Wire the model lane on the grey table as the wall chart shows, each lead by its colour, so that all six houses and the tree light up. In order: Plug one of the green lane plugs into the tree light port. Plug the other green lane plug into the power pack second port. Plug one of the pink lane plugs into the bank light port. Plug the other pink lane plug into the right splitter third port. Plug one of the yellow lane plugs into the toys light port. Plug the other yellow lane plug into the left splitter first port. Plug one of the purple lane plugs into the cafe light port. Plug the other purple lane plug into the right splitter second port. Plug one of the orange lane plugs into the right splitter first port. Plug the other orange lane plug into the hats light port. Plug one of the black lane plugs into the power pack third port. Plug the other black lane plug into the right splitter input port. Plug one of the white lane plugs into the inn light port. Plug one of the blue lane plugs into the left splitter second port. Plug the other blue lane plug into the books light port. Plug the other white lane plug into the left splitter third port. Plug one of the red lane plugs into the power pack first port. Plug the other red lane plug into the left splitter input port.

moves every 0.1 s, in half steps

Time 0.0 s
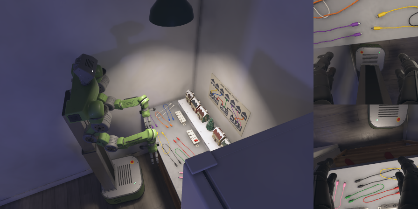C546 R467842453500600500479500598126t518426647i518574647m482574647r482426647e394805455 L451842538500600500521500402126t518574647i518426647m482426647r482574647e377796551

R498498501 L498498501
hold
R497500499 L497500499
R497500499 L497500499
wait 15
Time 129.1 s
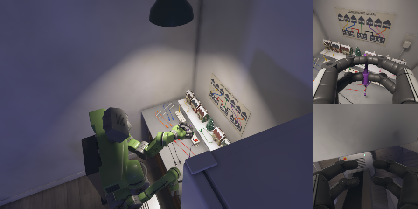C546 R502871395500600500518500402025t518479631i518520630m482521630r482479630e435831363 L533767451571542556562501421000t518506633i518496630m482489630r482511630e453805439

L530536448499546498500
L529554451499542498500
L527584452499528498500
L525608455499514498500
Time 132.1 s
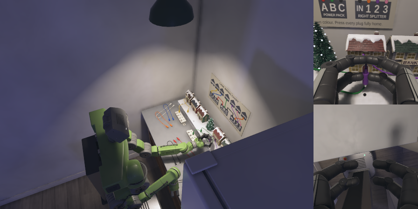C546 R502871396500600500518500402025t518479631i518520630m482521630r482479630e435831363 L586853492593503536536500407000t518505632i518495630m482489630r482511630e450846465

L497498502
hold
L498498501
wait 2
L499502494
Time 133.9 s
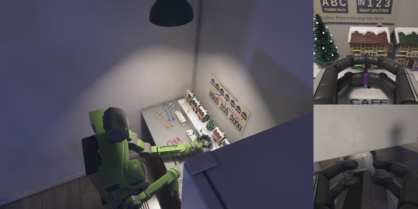C546 R502871396500600500518500402025t518479631i518520630m482521630r482479630e435831363 L584858493593503536536501407000t518505632i518495630m482489630r482511630e449847465

L501496490
L501498490
L500500493
L500508496
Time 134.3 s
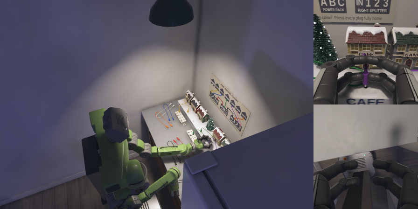C546 R502871395500600500518500402025t518479631i518520630m482521630r482479630e435831363 L585858491593503536536501407000t518505632i518495630m482489630r482511630e450847465

L499516498
L496522500498500501500
L493530500498500504500
L495538499498500508500
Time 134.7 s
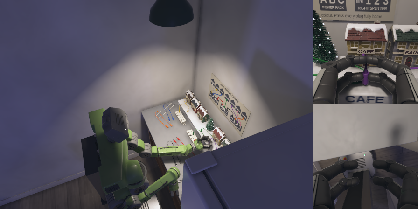C546 R501871395500600500518500402025t518479631i518520630m482521630r482479630e435831363 L585860491593504536536501407000t518505632i518495630m482489630r482511630e450847465

L495544499497500511500
L496538500496500509500
L496540500496500509500
hold
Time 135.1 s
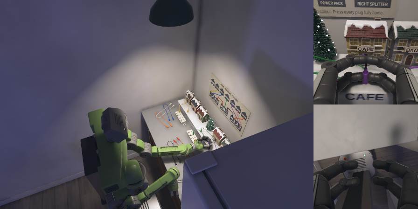C546 R501871395501600500518500402025t518479631i518520630m482521630r482479630e435831363 L585861491593507536536501407000t518505632i518495630m482489630r482511630e451846465

L496536500
L494524501
L494512501
L496510500498500504500
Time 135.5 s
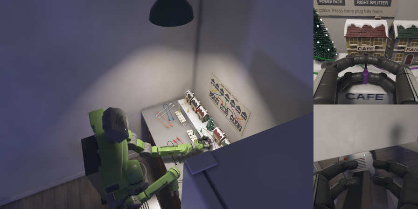C546 R502871395500600500518500402025t518479631i518520630m482521630r482479630e435832363 L585861491593509536536501407000t518505632i518495630m482489630r482511630e450846465

L495510499
hold
hold
Rt500501500i500499500m500499500r500501500 L497504499t500482484i500525479m500526481r500475481
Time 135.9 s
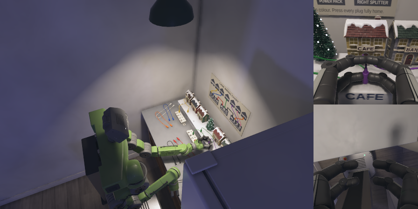C546 R502871395500600500518500402025t518480631i518520630m482521630r482479630e435831363 L585861491593510535536501407000t518505632i518495630m482489630r482511630e450846465

Rt500504497i500493497m500493497r500507497 L498498501500500500500t500494492i500510490m500513491r500487491
Rt500502500i500499501m500498501r500502501 Lt500509499i500491499m500497499r500503499
Rt500502499i500496499m500496499r500504499 L497498499t500515500i500484501m500490501r500509501
Rt500508496i500488494m500488494r500512494 L491496496t500515501i500483503m500489501r500511501
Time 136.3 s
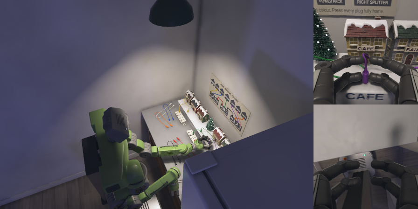C546 R502871396500600500518500402017t518483629i518516629m482516629r482484629e435831363 L585861491593510535536501407014t518516631i518486630m482484630r482516630e450846465

Rt500499500i500499500m500499500r500501500 L480486493t500508500i500490502m500491501
Rt500504499i500494498m500494498r500506498 L468470489500498500500m500497500r500503500
Rt500497503i500507504m500506504r500494504 L461452488499496503500
Ri500505503r500495503 L459438489497488506500t500499500m500501500r500499500
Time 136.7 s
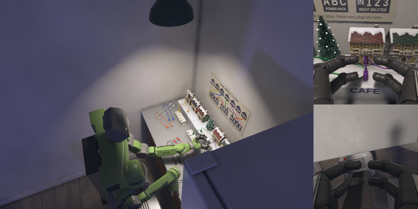C546 R502871396500600500518500402012t518485629i518513629m482513629r482487629e435831363 L578854489592512538538501407025t518521630i518480631m482478631r482521630e444847464

L458432492495480512500
Rm500503501 L452436493491470519500
L441448495485458525500
L429462498477450532500
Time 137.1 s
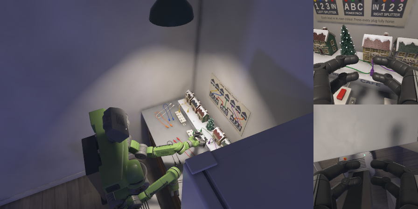C546 R502871396500600500518500402017t518483630i518516630m482517631r482483631e435831363 L566842488577529556559500419025t518520631i518479631m482479631r482521630e443844461

R500498500 L418476499470448536500
R513498506 L401494498462450538500
R531496517500502500500 L390506497454456541500
R559492533500506500500 L381516498449466539500
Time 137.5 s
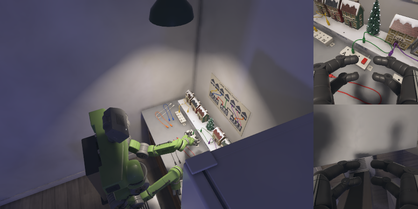C546 R507871398500600500517500401017t518483630i518516630m482517631r482483631e439831365 L544843488545564562581500441025t518520631i518479631m482479631r482521630e447837458

R581488548500508500500e584488541 L378524497450474537500e498484508
R595486560499508498500 L377528496452482533500
R598484568501510497500 L379528495454486529500
R595484574501512497500 L379528495458488527500
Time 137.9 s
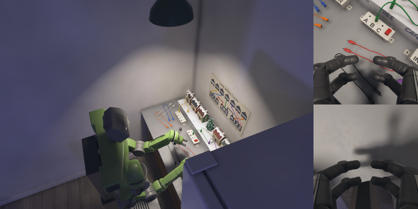C546 R527869411499600500510500400017t518483630i518516630m482517631r482483631e460829375 L518849485523589539587499450025t518520631i518479631m482479631r482521630e439835462

R589484580501514497500 L376528494460488523500
R582484589502516496500 L376528494465486520500
R574488595502518496500e584480564 L375528492469486518500
R563492600502520496500 L375534492471486517500
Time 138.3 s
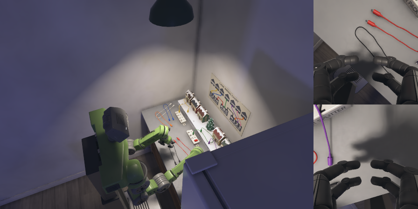C546 R544866431499600499498499400017t518483630i518516630m482517631r482483631e480825389 L491855483510598517590498457025t518520631i518479631m482479631r482521630e420831463

R550498605502520496500 L378540493472486516500
R529512601502522496500 L392550494476486514500e412484477
R510522589502520496500 L411558494481486511500
R494528561502516496500 L442554497490490506500
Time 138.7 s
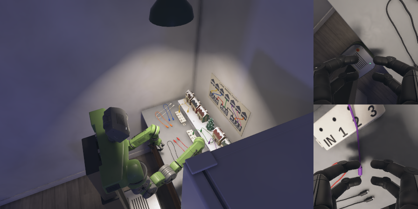C546 R550869451499600499483499401017t518483630i518516630m482517631r482483631e491823403 L470866481501600501594499466025t518520631i518479631m482479631r482521630e401829459

R487526533503510498500 L471542498496494505500
R490518511 L489524497
hold
hold
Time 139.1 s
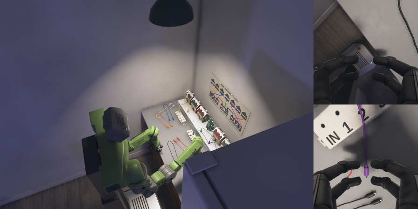C546 R548873453500600500480500402017t518483630i518516630m482517631r482483631e491824405 L468871481500600500594500467025t518520631i518479631m482479631r482521630e399832457

R497500499 L499500498
R497502499
R495516499
R493530500
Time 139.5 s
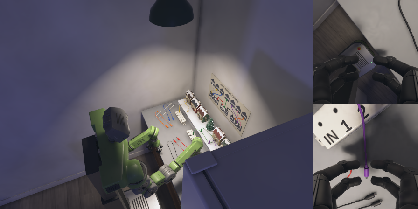C546 R548875454500600500480500402017t518483630i518516630m482517631r482483631e490825404 L468871481500600500594500467025t518520631i518479631m482479631r482521630e399832457

R495538499
R496540498501500497500
R499532498
R499522498
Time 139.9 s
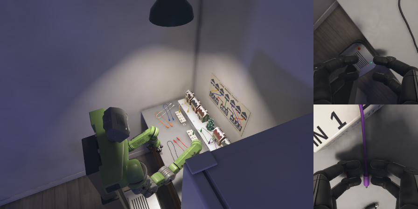C546 R547883454501600500480500402017t518483630i518516630m482517631r482483631e489829404 L468871481500600500594500467025t518520631i518479631m482479631r482521630e399832457

R499514498
R499508498
hold
R499500498
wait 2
Rt500506500i500495500m500495500r500505500
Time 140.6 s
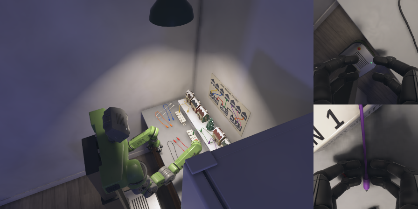C546 R548884454501600500480500402017t518483630i518516630m482517630r482483631e489830403 L468871481500600500594500467025t518520631i518479631m482479631r482521630e399832457

hold
Rt500505500i500495500m500495500r500505500
Rt500503500i500495500m500498500r500502500
Rt500503500i500495500m500501500r500499500
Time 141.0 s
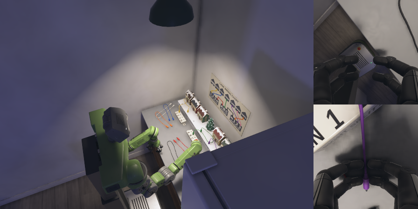C546 R548884454501600500480500402005t518490631i518511631m482513631r482487631e489830403 L468871481500600500594500467025t518520631i518479631m482479631r482521630e399832457

Rt500503500i500495500
Rt500504500i500495500
Rt500504500i500495500
Rt500504500i500494500
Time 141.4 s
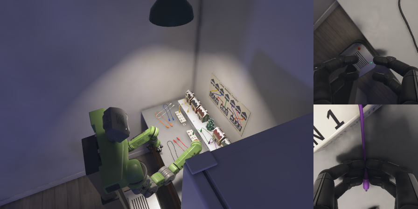C546 R548884454501600500480500402000t518492631i518508632m482514631r482486631e489830403 L468871481500600500594500467025t518520631i518479631m482479631r482521630e399832457

Rt500507495i500488492m500489494r500511494
Rt500514489i500477483m500478486r500522486
Rt500520482i500470473m500472478r500528478
Rt500517486i500473477m500473481r500527481
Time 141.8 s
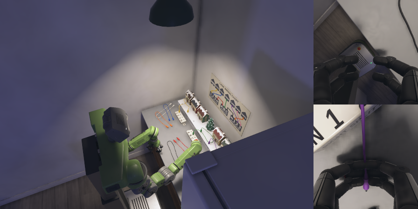C546 R548884453501600500480500402000t518495629i518504629m482511629r482489629e489830403 L468871481500600500594500467025t518520631i518479631m482479631r482521630e399832458

hold
Rr500527481
Rr500527480
Rm500473480
hold
Rt500517487
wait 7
R499484498
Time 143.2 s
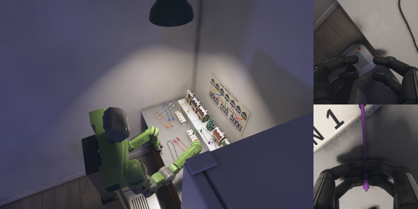C546 R548884454501600500480500402000t518495629i518504629m482511629r482489629e489830403 L468871481500600500594500467025t518520631i518479631m482479631r482521630e399832457

R499464498
R500436500
R503414498499498498500
R511396498497498495500
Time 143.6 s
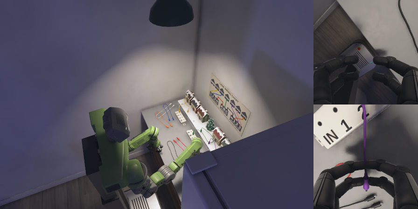C546 R548872453502600500480501402000t518495629i518504629m482511629r482489629e490825404 L468871481500600500594500467025t518520631i518479631m482479631r482521630e399832457

R521390500496498486500
R539398500493498465500
R552414497489496446500
R549434497486496432500
